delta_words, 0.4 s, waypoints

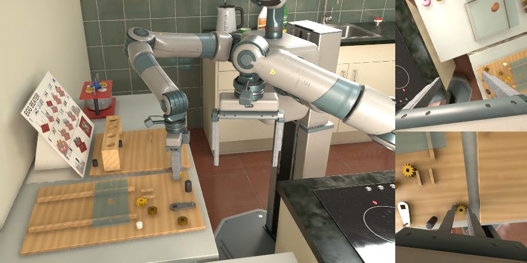R -79 719 1097, 0 100 0, 9 0 100, 33. L 109 480 786, 0 100 0, -100 0 5, 128. Base. Camera 743, -1 46 89, 100 1 0

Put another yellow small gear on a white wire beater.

R left 6 up 11 away 9 tipaway 0 close 6 L right 0 tipaway 0 B500500499
